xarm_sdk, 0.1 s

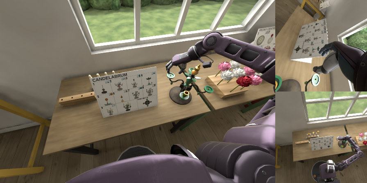R 474 -291 316, 9 -5 -99, 39 92 -1, 46, tips 12 10 104, 20 69 105, 5 69 105, -9 33 56, -18 33 50. Base. Camera 120 -17 697, 56 -11 -82, -19 -98 0
arm.set_servo_cartesian([474.1, -291.0, 315.8, -179.5, 5.7, 157.3])
arm.set_gripper_position(485)
arm.move_thumb(12.5, 10.1, 104.3)
arm.move_index(20.3, 68.7, 105.0)
arm.move_middle(5.3, 68.8, 104.8)
arm.move_ring(-8.5, 33.4, 55.6)
arm.move_little(-18.1, 33.1, 49.7)
base.move(0.0, 0.0, 0.0)

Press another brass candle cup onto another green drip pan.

arm.set_servo_cartesian([474.6, -290.8, 315.5, -179.4, 5.7, 157.3])
arm.move_thumb(12.6, 9.8, 104.4)
arm.move_index(20.3, 68.9, 105.0)
arm.move_middle(5.3, 68.9, 104.8)
arm.move_ring(-8.6, 33.4, 55.6)
arm.move_little(-17.9, 33.2, 49.0)
base.move(20.7, -5.4, 5.3)
